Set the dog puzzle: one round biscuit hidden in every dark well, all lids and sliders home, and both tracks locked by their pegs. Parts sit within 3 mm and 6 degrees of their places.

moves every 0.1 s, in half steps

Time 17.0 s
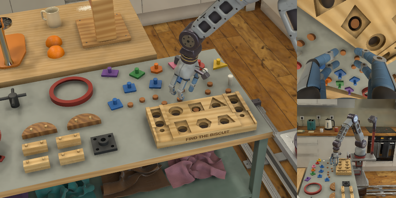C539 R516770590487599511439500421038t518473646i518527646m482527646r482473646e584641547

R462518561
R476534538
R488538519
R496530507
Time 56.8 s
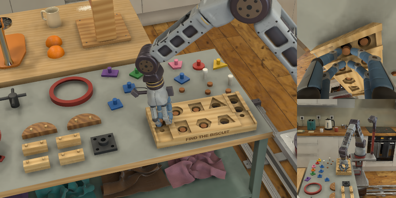C539 R500774553517598498513500599020t518482647i518518647m482510644r482491644e561652537

Ri500502500m500503500r500497500
Rt500497500i500503500m500504500r500496500
Rt500498500m500506501r500494501
Ri500501500m500506502r500494502
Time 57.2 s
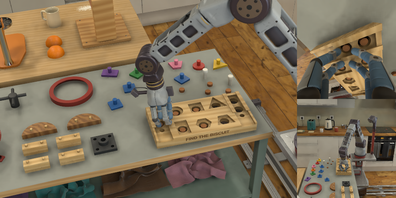C539 R500774553517598498513500599025t518479647i518520647m482514644r482486644e561652537

Rm500505502r500494502
Rr500495502
Rr500494502
Rm500501500r500497501
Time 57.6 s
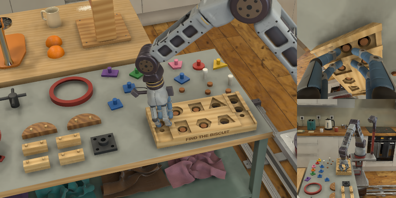C539 R500774553517598498513500599025t518479647i518520647m482518646r482481646e561652537

Rm500502500
hold
R500494500t500497500i500503500m500504501r500497500
R501486501t500494500i500506500m500507501r500494500
R503478511t500494500i500507500m500507500r500493500
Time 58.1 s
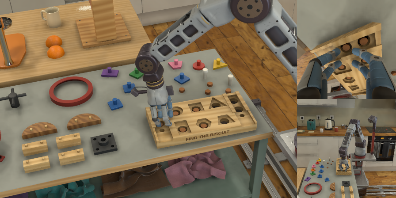C539 R500772553517598498513500599030t518476647i518523647m482523647r482477647e562652537

R509478525500496500500
R519484547500492500500
R529492571500486500500
R537498592500484500500
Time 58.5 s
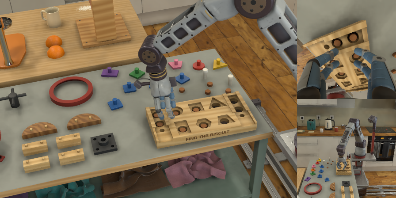C539 R503769562517598498508500600039t518473647i518528647m482527646r482472647e565650540

R540500603500482500500
R542500607500480500500
R542500607501480499500
R545500607503480500500
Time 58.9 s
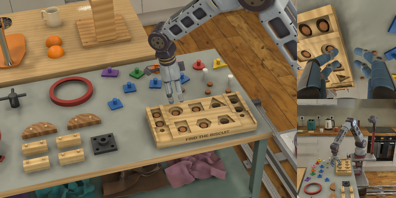C539 R512769584517598500495501600039t518473647i518528647m482527646r482472647e569650550

R543500606501482501500
R539502599500482500500
R533508585501484499500
R525520561501488499500
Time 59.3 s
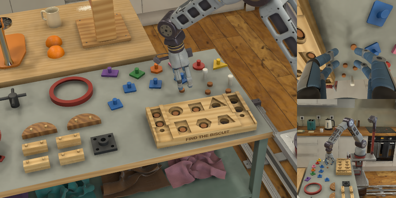C539 R519770604517599502482501598039t518473647i518528647m482527646r482472647e572652559

R515536536
R506540517
R503530506
R499516501501498501500
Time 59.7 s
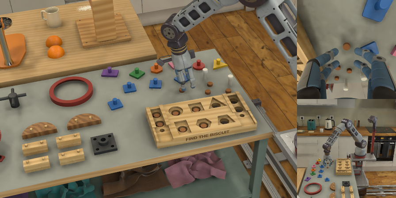C539 R522776609517598503480501598039t518473647i518528647m482527646r482472647e570655563

hold
hold
hold
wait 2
R503512500t500504500i500496500m500497500r500504500
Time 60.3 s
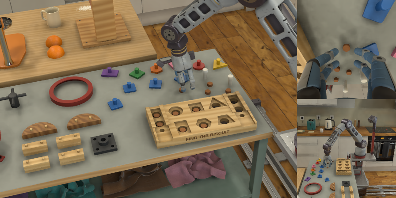C539 R521777609517599504479500598039t518473647i518528647m482527646r482472647e570655563

R504522498t500508500i500492500m500493500r500507500
R503526500t500510500i500489500m500490500r500510500
R500520500t500508500i500489500m500489500r500511500
R500512500t500506500i500494500m500495500r500506500
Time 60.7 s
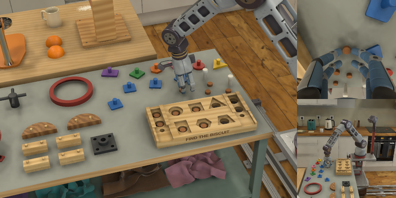C539 R522782609517599504479500598019t518483647i518518647m482518647r482482647e569657564

Rt500502500m500495500r500506500
Rt500503499i500495498m500498499r500503499
Rt500506497i500490496m500493497r500507497
Rt500510496i500485494m500489495r500511495
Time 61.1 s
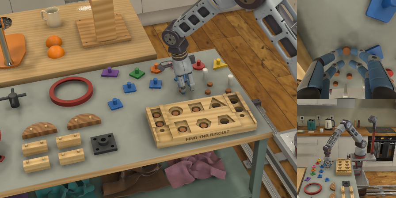C539 R522782609517599504479500598017t518484647i518517647m482513645r482488646e569657564

Rt500510496m500490496
Rt500510496i500485495r500507497
R500494500
R503484497
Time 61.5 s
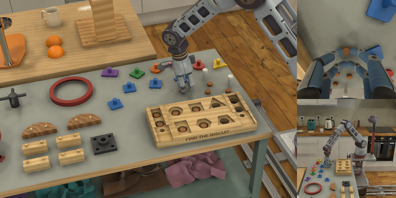C539 R522782609517599504479500598016t518484647i518516647m482507643r482494643e569657564

R512462492
R526446484
R547440473
R567452461
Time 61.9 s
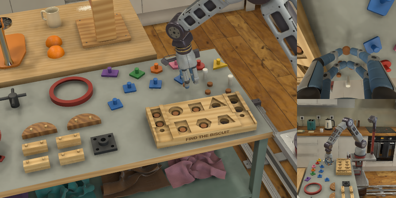C539 R527772606516599504479500598015t518484647i518516647m482507643r482494643e575650559

R585470453
R592486449
R594496446
R594500446
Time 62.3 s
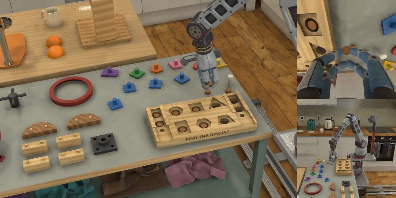C539 R545768596516599504479500598015t518484647i518516647m482507643r482494643e589640551

R593500447
R589500449
R575502455
R560506465
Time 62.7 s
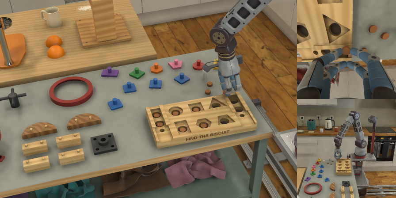C539 R563768585516599504479500598015t518484647i518516647m482507643r482494643e600634543

R536510479
R517512491
R506510497
R503508500
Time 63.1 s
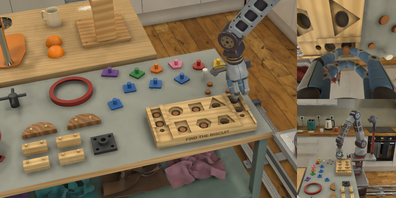C539 R568770583517599504479500598015t518484647i518516647m482507643r482494643e602634542

hold
hold
hold
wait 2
R500506500
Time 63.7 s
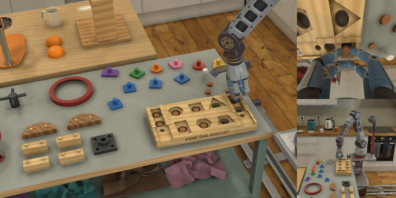C539 R568771583517599504479500598015t518484647i518516647m482507643r482494643e602634542

R499510501
R499510501
R500508500
hold
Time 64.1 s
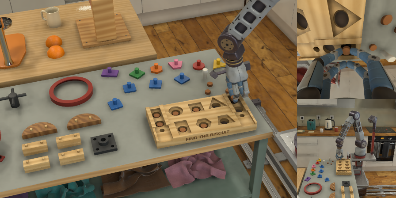C539 R568773583517599504479500598015t518484647i518516647m482507643r482494643e600634544

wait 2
Rt500507497i500489496m500497499r500503499
Rt500503499i500496499m500499500r500501500
Rt500499500i500501500m500501500r500499500
hold
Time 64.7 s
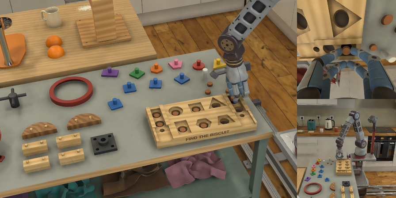C539 R568773583517599504479500598018t518483647i518517647m482508643r482493644e600634544

Rt500499500i500501500m500501500r500499500
Rt500499500m500501500r500499500
Rt500497500i500503500m500503500r500497500
Rt500497500m500504500r500496500
Rm500505501r500494501
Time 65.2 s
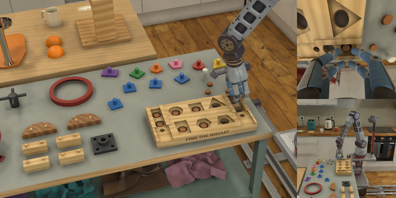C539 R568773583517599504479500598025t518480647i518520647m482511643r482490643e600634544

Rm500507502r500492502
Rm500507503r500492503
Ri500500499m500506502r500494502
Rr500496501
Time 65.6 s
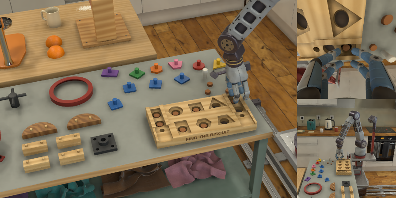C539 R568773583517599504479500598025t518479647i518520646m482519646r482481646e600634544

Rm500502501
hold
R500498500t500499499i500502500m500503500r500498500
R499492501t500495500i500505500m500506500r500494500
R497484503500502500500t500494500i500507500m500507500r500493500
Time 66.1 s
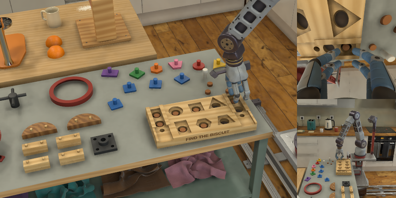C539 R568772583517599504479500598031t518476647i518523646m482523647r482477646e600634543

R490478510t500495500
R481478520500506500500
R462486538500510500500
R448496553500512500500
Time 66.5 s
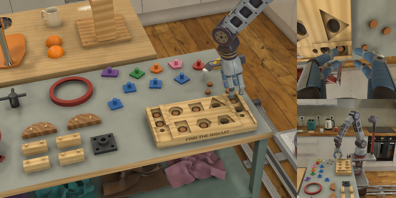C539 R562768588517599503484500599039t518473646i518528646m482527647r482473646e600634544

R436500563499514499500
R432502567500516500500
R438510560500514500500
R454520547500512500500
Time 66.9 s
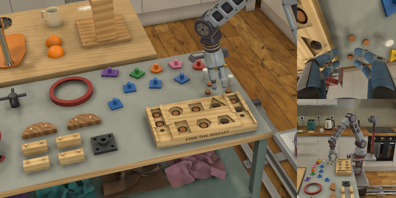C539 R550769601518598500494501600039t518473646i518528646m482527647r482473646e590640554

R473534529
R485540516501504501500
R495534506
R499520501
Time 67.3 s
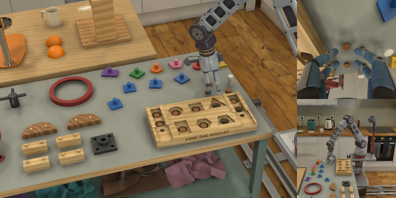C539 R547777604517598500497500600039t518473646i518528646m482527647r482473646e584645560

R500508500
hold
hold
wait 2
R500512497t500503500i500497500m500496500r500503500
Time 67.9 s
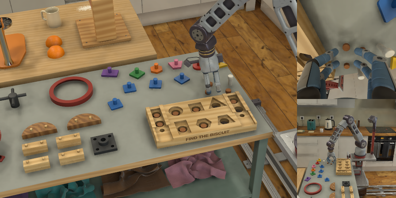C539 R547777604517599500497500600039t518473646i518528646m482527647r482473646e584646560

R500524497t500506500i500493500m500493500r500507500
R500528497t500509500i500490500m500490500r500510500
R500520500t500511500i500489500m500489500r500511500
R500510500t500504500i500494500m500495500r500505500
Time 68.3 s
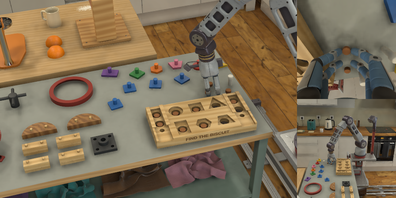C539 R547782603517599500497500600019t518483647i518518646m482516647r482483647e582647562

Rt500504500i500495500m500495500r500505500
Rt500502499i500497499m500497499r500503499
Rt500506498i500492497m500492497r500507497
Rt500509496i500487495m500488495r500511495
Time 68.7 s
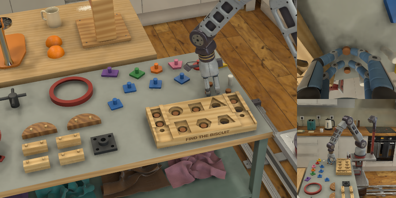C539 R547782603517599500497500600017t518484646i518517646m482510645r482489645e582647562

Ri500487495
Rt500509496i500487495
R500494500t500509497
R503484497
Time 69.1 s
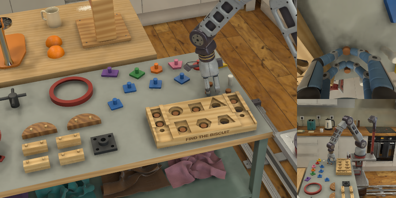C539 R547781603517599500497500600016t518485646i518516646m482506643r482493643e582647562

R508462488
R518444475500504500500
R531440455500508500500
R544452435500510500500
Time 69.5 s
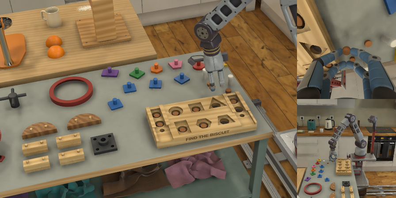C539 R550772599517599500499500600016t518485646i518516646m482506643r482493643e589641555

R555470420499510499500
R559488413499512499500
R559498413499514499500
R559500416500512500500
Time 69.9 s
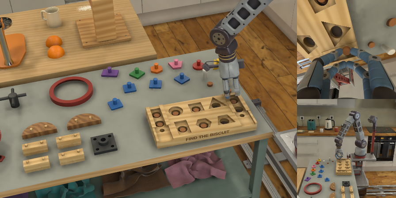C539 R563768580517599499509500600016t518485646i518516646m482506643r482493643e599634543

R550502429500510500500
R539506443499508499500
R524510465499506499500
R512512481
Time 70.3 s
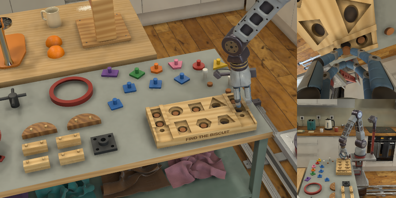C539 R571770569517598498514500599016t518485646i518516646m482506643r482493643e605632537

R503510494
R501508499
hold
hold
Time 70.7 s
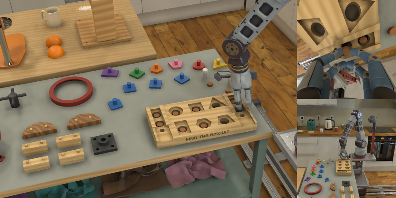C539 R571771569517598498514500599016t518485646i518516646m482506643r482493643e605632537

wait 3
R499506501
R499512504
R500512503
R500508500
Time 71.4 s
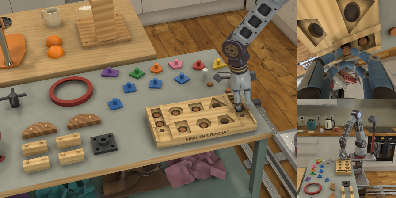C539 R571773569517598498514500599016t518485646i518516646m482506643r482493643e603633538

hold
R500502500
hold
hold
Rt500505498i500493498m500498499r500502499
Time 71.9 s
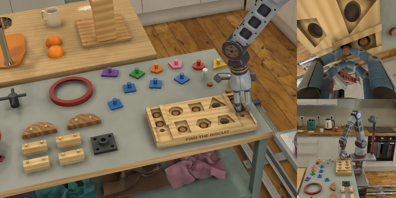C539 R571773569517598498513500599016t518485646i518516646m482506643r482493643e603633539

Rt500499500i500499500m500499500r500501500
Ri500501500m500501500r500499500
Rm500501500
Rt500499500i500501500m500501500r500499500
Ri500501500m500502500r500498500
Rt500497500i500503500m500503500r500497500
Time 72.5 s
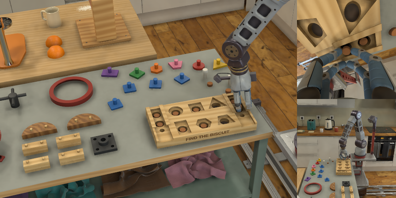C539 R571773569517598498513500599020t518482646i518518646m482507644r482492643e603633539

Rr500497500
Ri500502500m500508502r500493502
Rm500509502r500493502
Ri500499500m500508502r500493502
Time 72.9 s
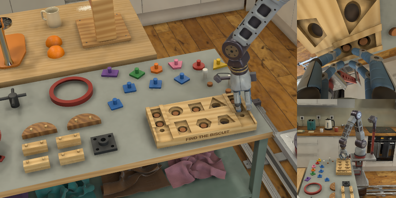C539 R571773569517598498513500599025t518480646i518521646m482514645r482485645e603633539

Rm500505501
Rm500503501r500497501
Rm500502501r500498501
hold
R500496500t500496500i500504500m500505500r500495500
R500488500t500493500i500508500m500508500r500492500
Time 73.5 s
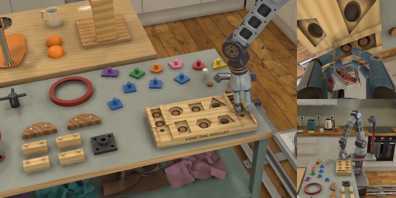C539 R571773569517598498513500599024t518480646i518520646m482520647r482480646e603633539

R496480507500504500500i500507500
R491478519500506500500m500504500
R483482536500512500500
R474492555500518500500
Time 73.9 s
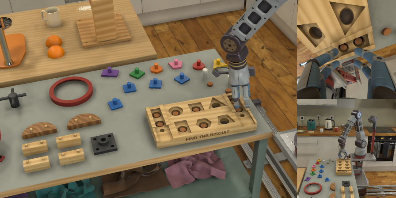C539 R569769573517598497518500598038t518473646i518527646m482527647r482473646e604632538

R464498573500526500500
R459500585500530500500
R456500591500530500500
R455502592500530500500
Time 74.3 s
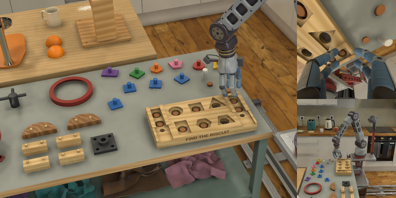C539 R561769589516598493537500593039t518473646i518527646m482527647r482472646e597637549

R456500591500530500500
R458500589501530501500
R460504581501526501500
R468514566501522499500
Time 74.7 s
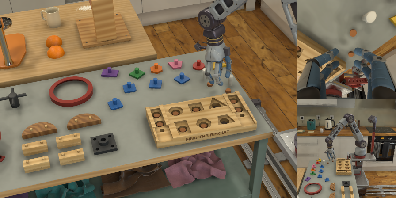C539 R552769607514598490555501583039t518473646i518527646m482527647r482472646e590643561

R478526545501516499500
R487536526
R495536512501504501500
R499528504
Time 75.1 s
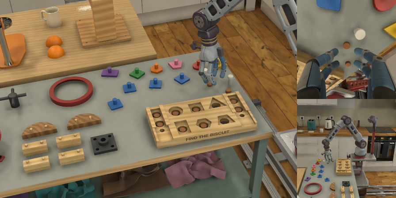C539 R549775613514598489561500579039t518473646i518527646m482527647r482472646e586649568

R500514500
R500506500
hold
hold
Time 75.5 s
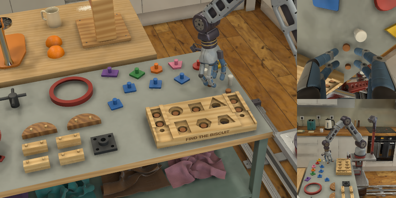C539 R549777613514598489562500579039t518473646i518527646m482527647r482472646e585649569

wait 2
R499510499t500503500i500497500m500497500r500503500
R499522499t500507500i500493500m500493500r500506500
R499526499t500510500i500490500m500490500r500509500
R500518500t500511500i500489500m500489500r500511500
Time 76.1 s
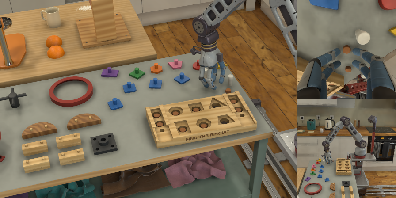C539 R549781613514598489562500579026t518479646i518522647m482522647r482478646e584651570

R500510500t500501500i500498500m500498500r500502500
Rt500504499i500493498m500493498r500507498
Rt500508497i500489496m500489496r500510496
Rt500509496i500487495m500488495r500512495
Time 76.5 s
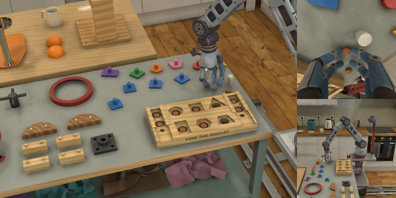C539 R549782613514598489562500579017t518484646i518517646m482512645r482487645e583651570

Rt500510497i500487496m500491497r500509497
hold
R500498500
R501494499
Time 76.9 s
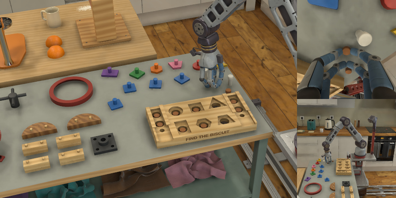C539 R549782613514598489562500579016t518485646i518517646m482506643r482493643e584651570

R500484497
R501464487500504500500
R500446470500508500500
R501444446500512500500
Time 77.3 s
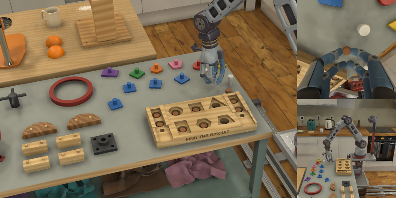C539 R549774609513599489564500576016t518485647i518517646m482506643r482493643e586647566

R500456424500518500500
R500474407499522499500
R502490398497526500500
R501498397497526500500
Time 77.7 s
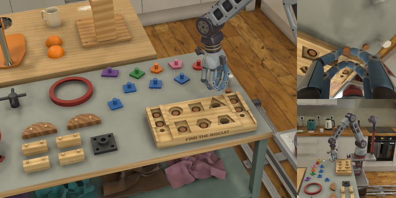C539 R549769590511598487576500565016t518485647i518517646m482506643r482493643e591640554

R502500401500526500500
R500502415500520500500
R501504435499516501500
R500506459497510500500
